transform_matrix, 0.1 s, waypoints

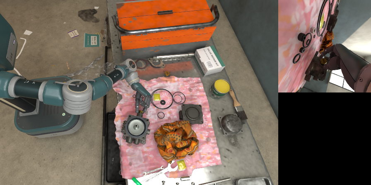R 614 -254 53, -32 -85 -42, 94 -35 1, 5, tips -1 32 125, 30 59 126, 7 45 71, -10 41 64, -21 40 58. Camera 553 -514 862, 8 40 -91, 99 -15 2
matrix: 0.152 0.935 -0.319 0.614 0.388 -0.353 -0.851 -0.254 -0.909 0.006 -0.416 0.053; gripper: 0.005; thumb: -0.001 0.032 0.125; index: 0.030 0.059 0.126; middle: 0.007 0.045 0.071; ring: -0.010 0.041 0.064; little: -0.021 0.040 0.058

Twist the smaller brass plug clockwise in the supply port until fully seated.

matrix: 0.153 0.935 -0.319 0.614 0.388 -0.354 -0.851 -0.254 -0.909 0.006 -0.417 0.054; gripper: 0.000; thumb: 0.004 0.039 0.125; index: 0.027 0.053 0.125
